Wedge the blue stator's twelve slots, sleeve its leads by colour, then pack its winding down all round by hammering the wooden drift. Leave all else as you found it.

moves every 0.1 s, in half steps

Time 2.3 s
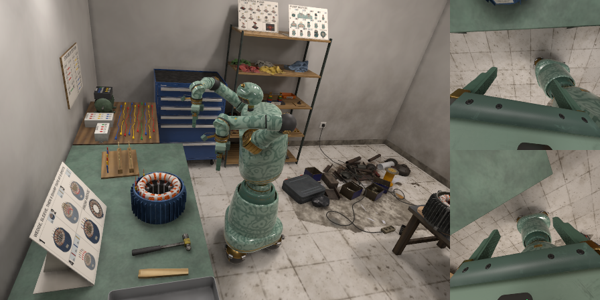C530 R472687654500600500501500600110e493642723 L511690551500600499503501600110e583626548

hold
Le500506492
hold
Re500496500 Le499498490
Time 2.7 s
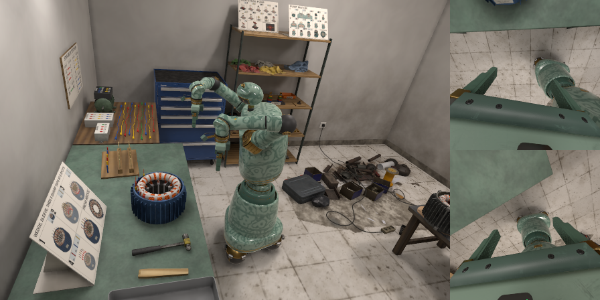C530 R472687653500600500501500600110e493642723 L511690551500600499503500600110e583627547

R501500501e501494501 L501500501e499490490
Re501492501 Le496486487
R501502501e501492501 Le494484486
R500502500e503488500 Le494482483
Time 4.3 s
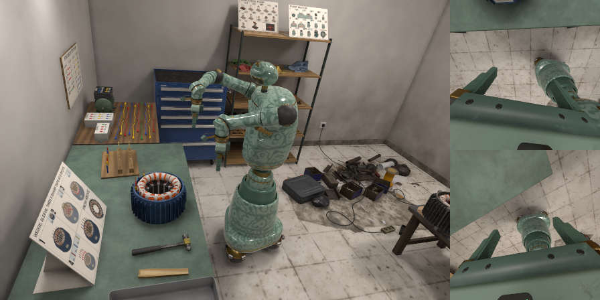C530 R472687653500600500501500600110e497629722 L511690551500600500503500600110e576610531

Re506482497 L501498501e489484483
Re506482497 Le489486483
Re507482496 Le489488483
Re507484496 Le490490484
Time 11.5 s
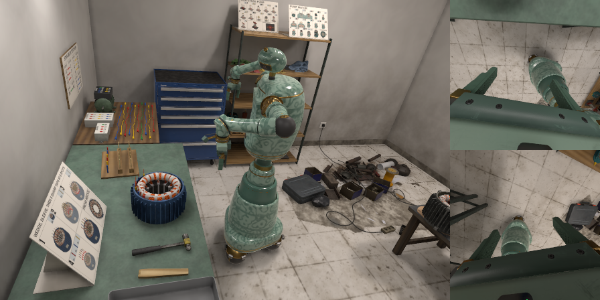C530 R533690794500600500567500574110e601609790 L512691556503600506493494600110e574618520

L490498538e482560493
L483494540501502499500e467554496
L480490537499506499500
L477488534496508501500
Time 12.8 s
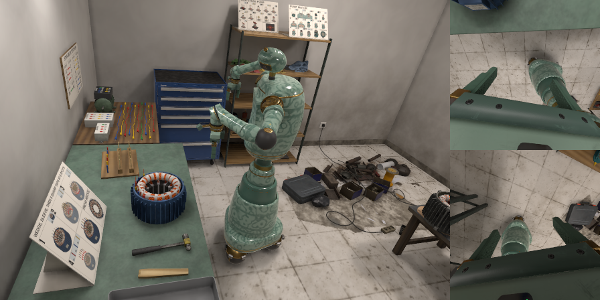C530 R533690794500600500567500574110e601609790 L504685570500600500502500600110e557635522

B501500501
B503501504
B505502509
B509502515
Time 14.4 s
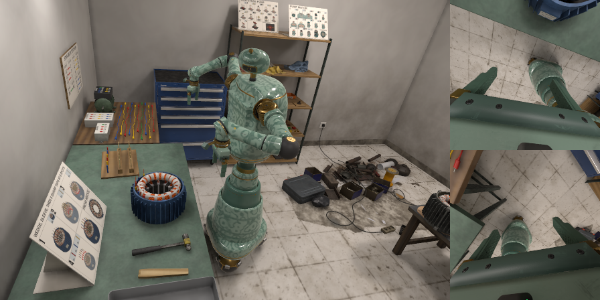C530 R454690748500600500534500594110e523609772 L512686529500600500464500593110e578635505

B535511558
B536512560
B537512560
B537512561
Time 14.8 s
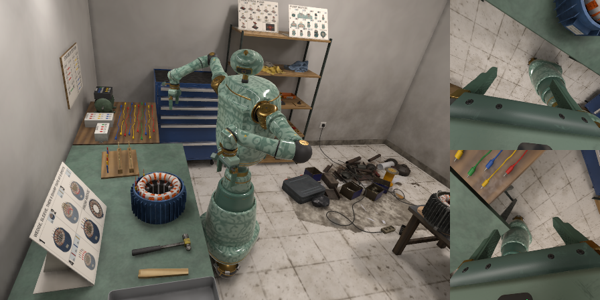C530 R424690717500600500517500599110e488609752 L520685512500600500448500585110e590635500

B536512560
B535512559
B535511558
B534511557
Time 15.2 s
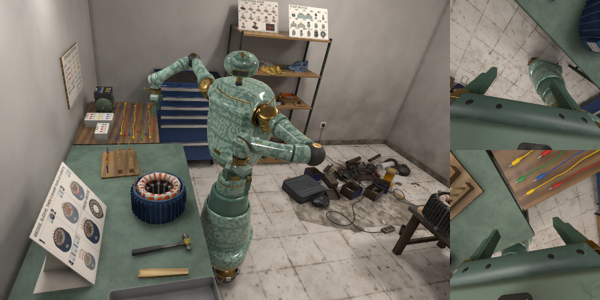C530 R401690681500600500499500600110e458609728 L532685496500600500434500575110e603635497

B533510554
B531510552
B529510549
B528509546
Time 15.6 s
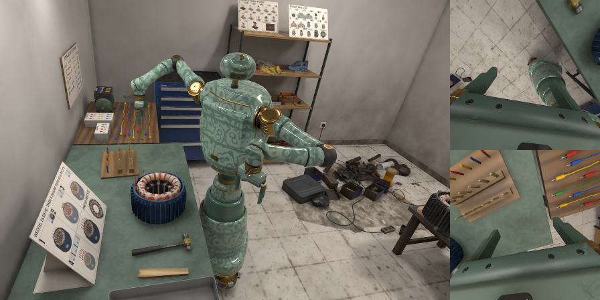C530 R387690648500600500483500599110e435609701 L544685485500600500423500564110e615635497

B526508543
B524507539
B521506535
B518505531
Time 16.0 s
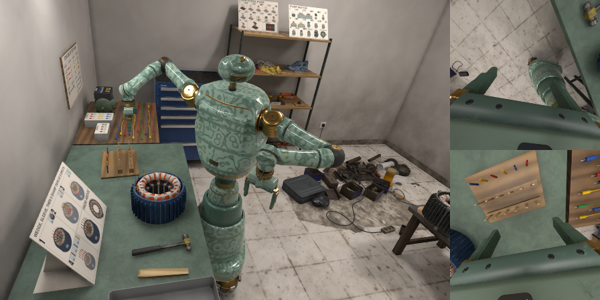C530 R379690621500600500472500596110e420609679 L554686478500600500416500555110e623635498

B516505526
B513504521
B510503517
B507502512
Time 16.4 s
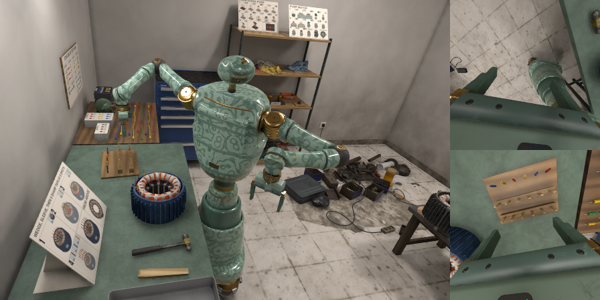C530 R377690607500600500467500594110e414609666 L560686474500600500413500549110e628635499

B504501507
hold
hold
hold
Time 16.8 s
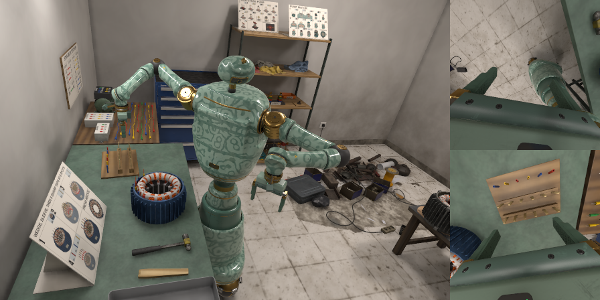C530 R376690606500600500466500594110e412609664 L561685474500600500413500549110e629635499

hold
hold
E496501
E480506
E453513
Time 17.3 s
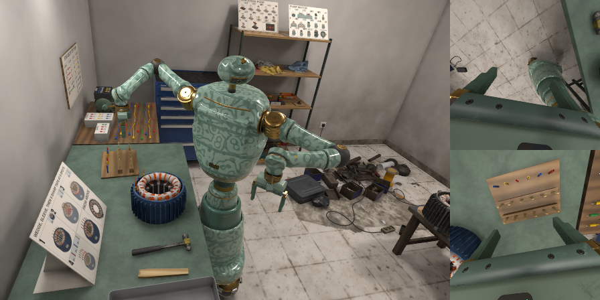C530 R376690606500600500466500594110e412609664 L561685474500600500413500549110e629635499

E421522
E390530
E366537
E349542
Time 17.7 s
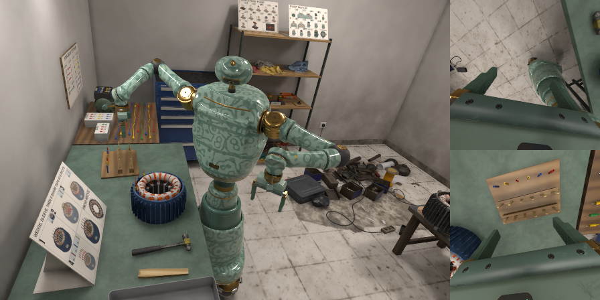C530 R376690606500600500466500594110e412609664 L561685474500600500413500549110e629635499

E342544
E343544
E355541
E375535
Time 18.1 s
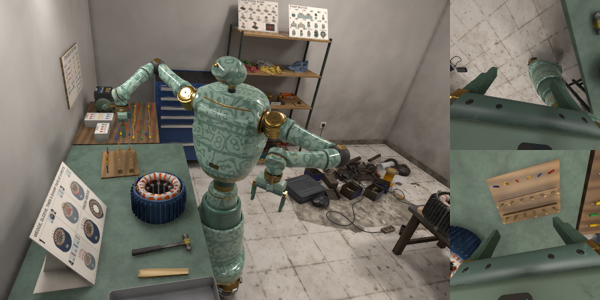C530 R376690606500600500466500594110e412609664 L561685474500600500413500549110e629635499

E403527
E437518
hold
hold
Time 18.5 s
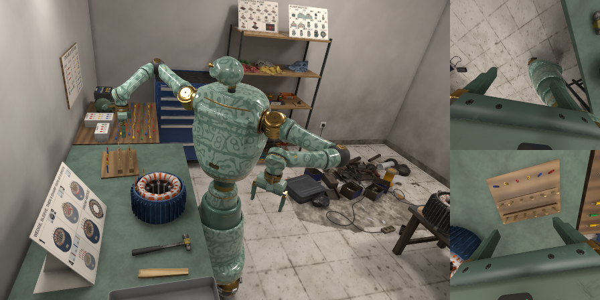C530 R376690606500600500466500594110e412609664 L561685474500600500413500549110e629635499

hold
hold
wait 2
R503502499500496500460
R513512486500478500460
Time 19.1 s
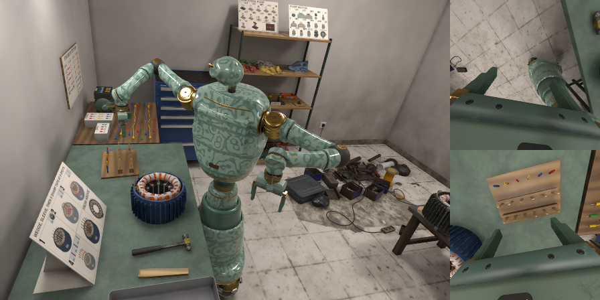C530 R377690605500600500463500593086e412609664 L561685474500600500413500549110e629635499

R524520471500458500460
R525524467500440500460
R524522471500430500460
R523520473500424500482
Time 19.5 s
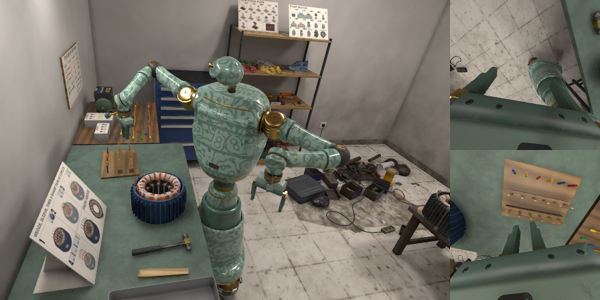C530 R382695599500600500426500567014e409613662 L561685474500600500413500549110e629635499

R520520474500424500500e484526491
R520520474500424500500e484526491
R522522475500424500500e483526488
R519524476500424500500
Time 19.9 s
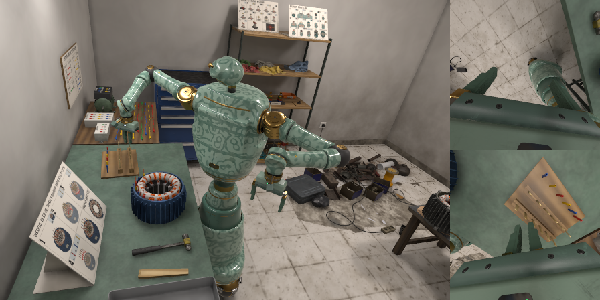C530 R387700593500600500401500516015e405618659 L561685474500600500413500549110e629635499

R518528478500426500500
R518538478500430500500
R518550479500438500500
R510558487500462500500
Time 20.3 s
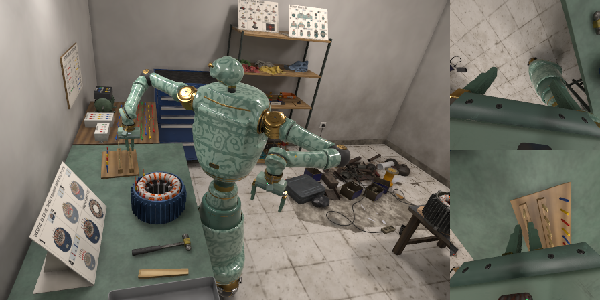C530 R390709588500600500405500468015e401623654 L561686474500600500413500549110e629635499

R504558495
R503538499
hold
hold
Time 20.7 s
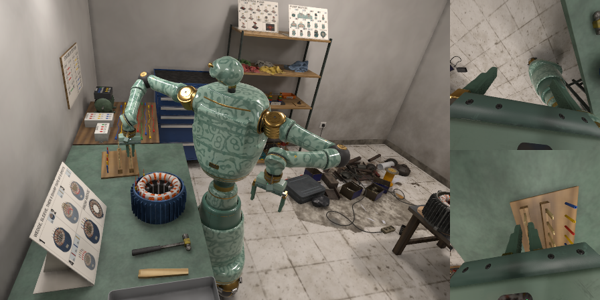C530 R391716588500600500406500466015e399626651 L561685474500600500413500549110e629635499

hold
hold
R498510499
R499520497
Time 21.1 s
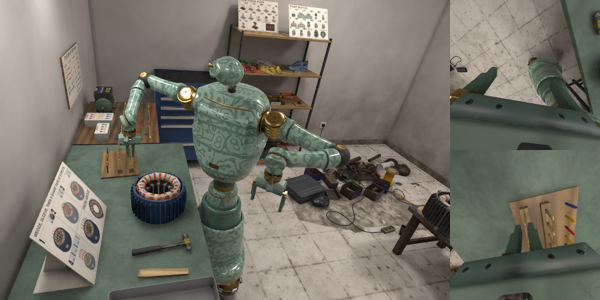C530 R390718588500600500406500466015e398626651 L561685474500600500413500549110e629635499

R499526497
R498526499
R500518500
R502506501
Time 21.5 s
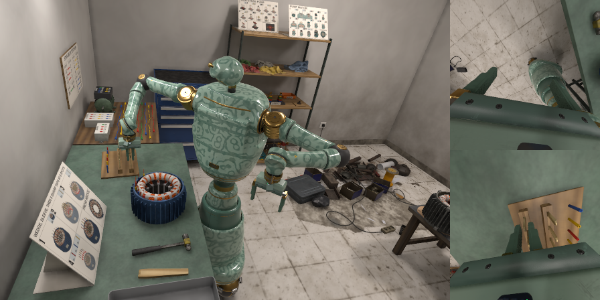C530 R390722587500600500406500466015e397628649 L561685474500600500413500549110e629635499

hold
hold
R500500500500500500486
hold
hold
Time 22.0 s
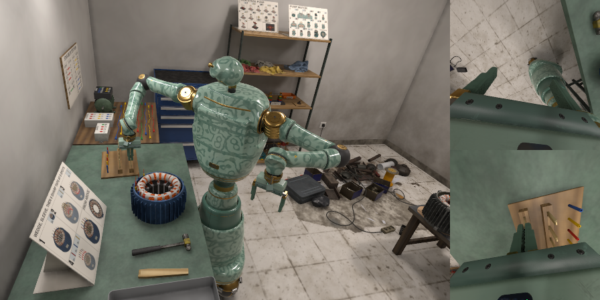C530 R390722587500600500406500466003e397628649 L561685474500600500413500549110e629635499

hold
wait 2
R500488500
R500474500
R502460501
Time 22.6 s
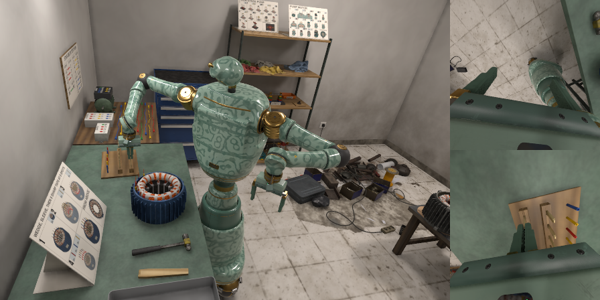C530 R390719587500600500406500466003e398627650 L561686474500600500413500549110e629635499

R503446499
R508424492500504500500
R515406480500512500500
R536408457501532498500
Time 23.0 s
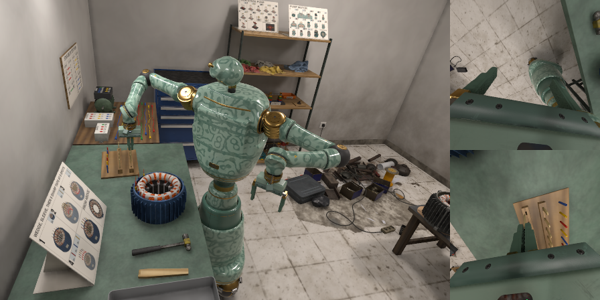C530 R393701584499600500404499473003e400623653 L561685474500600500413500549110e629635499

R555420434501554498500
R564436419501568498500
R569446412501576498500
R571450411501580498500e456564396
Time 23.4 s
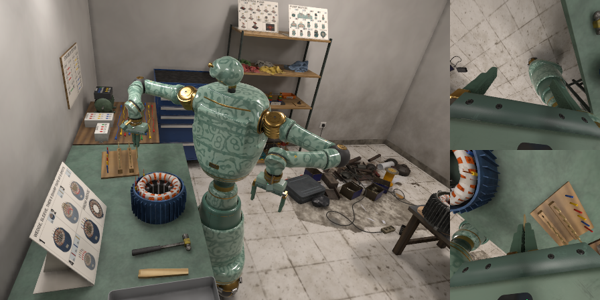C530 R406688567500600500403500523003e393631642 L561686474500600500413500549110e629635499

R571450411500580500500e463548375
R574452410500580500500
R576460411500580500500
R579468412500580500500
